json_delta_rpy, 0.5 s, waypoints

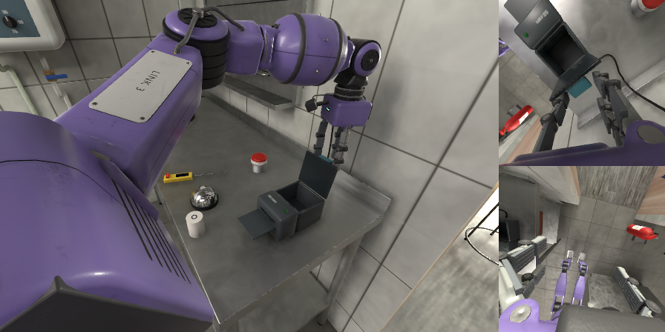R 608 10 325, 0 0 -100, 0 -100 0, 128. L 634 394 174, -2 0 -100, 45 89 -1, 53. Camera 173 75 490, 44 71 -56, 85 -53 0

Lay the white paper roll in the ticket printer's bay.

{"left": {"position": {"x": -3.2, "y": 2.8, "z": 36.0}, "rotation": {"roll": 1.3, "pitch": 1.3, "yaw": -1.0}}}
